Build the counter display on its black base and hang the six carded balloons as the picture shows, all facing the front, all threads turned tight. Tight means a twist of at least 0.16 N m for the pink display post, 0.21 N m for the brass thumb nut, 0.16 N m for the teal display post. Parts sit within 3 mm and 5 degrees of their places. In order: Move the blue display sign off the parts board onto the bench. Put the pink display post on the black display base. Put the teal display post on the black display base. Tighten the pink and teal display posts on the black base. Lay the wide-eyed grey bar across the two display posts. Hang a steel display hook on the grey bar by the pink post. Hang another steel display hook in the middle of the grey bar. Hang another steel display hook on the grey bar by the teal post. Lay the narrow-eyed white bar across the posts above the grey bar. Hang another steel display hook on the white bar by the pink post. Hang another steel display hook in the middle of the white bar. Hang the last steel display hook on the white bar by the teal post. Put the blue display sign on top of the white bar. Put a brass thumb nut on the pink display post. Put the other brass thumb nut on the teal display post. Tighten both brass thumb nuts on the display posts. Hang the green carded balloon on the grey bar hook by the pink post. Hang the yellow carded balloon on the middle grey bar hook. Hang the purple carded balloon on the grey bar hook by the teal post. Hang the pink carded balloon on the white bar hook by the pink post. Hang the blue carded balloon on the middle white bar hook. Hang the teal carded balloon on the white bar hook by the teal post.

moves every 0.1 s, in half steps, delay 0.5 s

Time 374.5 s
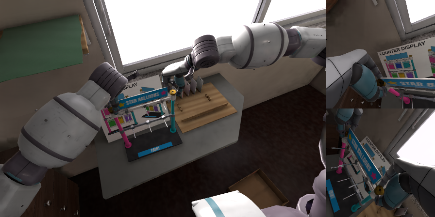C550 R504632383500600499430501571011t520536653i524580654m509554590e637576378 L438632361499600499567500425011t522465653i524421654m509446589e400601240

R498498501502504499500m500500496
L498500501502500499500m500499497
Rt503508498i500493498m500501497
Rt504505499i500497499
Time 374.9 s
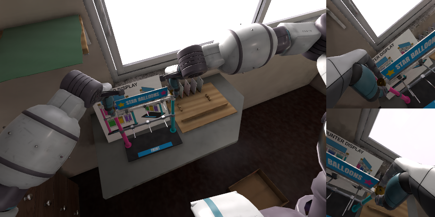C550 R504632383499600499483500598010t520536653i524579654m509554585e624571377 L437632361499600499512499401011t524465653i524421654m509445583e400600230

Rt503504499m500501499 Lt499490498i501508498
Rt501501500i501499500m500499501 Lt499497499i500502499
R498500501500490500500t499500500i501500500 L497502499500490500500t500501500i500499500
R497500502499460498500e534506501 L497502499500460500500
